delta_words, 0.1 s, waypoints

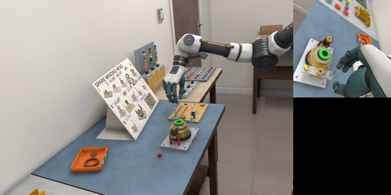R 78 419 998, -1 100 -1, -63 -1 -77, 28, tips 15 26 124, 24 69 125, 7 69 125, -10 40 66, -21 39 59. Base. Camera 567, -5 37 93, 99 13 0

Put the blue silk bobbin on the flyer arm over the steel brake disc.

R right 25 down 30 away 27 cw 7 close 1t500499500i500500500m500500500r500500500l500500500 B500500500
